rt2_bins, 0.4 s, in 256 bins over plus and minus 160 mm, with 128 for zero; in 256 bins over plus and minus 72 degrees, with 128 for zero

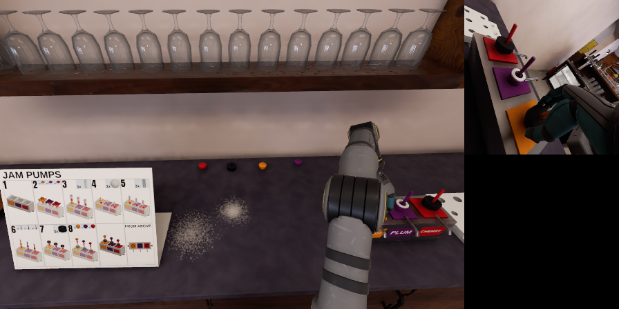R 423 -290 143, 0 0 -100, -89 -45 0, 41, tips 12 12 105, 18 66 105, 3 66 106. Base. Camera 26 154 662, 78 -3 -63, -4 -100 0

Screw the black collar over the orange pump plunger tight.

0 128 128 128 128 128 128 97 128 125 128 128 131 128 128 132 128 128 128 128
